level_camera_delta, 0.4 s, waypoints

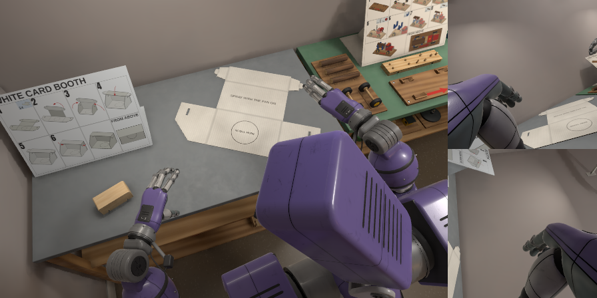R 285 715 589, -10 51 85, -81 -53 23, 96, tips 15 -12 123, 21 106 124, 4 106 125, -13 107 122. L -143 763 297, 32 73 61, 0 64 -77, 96, tips 15 12 123, 21 -106 124, 4 -106 125, -13 -107 122. Base. Camera 960, -1 87 49, 100 1 0

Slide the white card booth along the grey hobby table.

R510533472447490522500t500500500r500500500 L506499527490502521500 B500500500
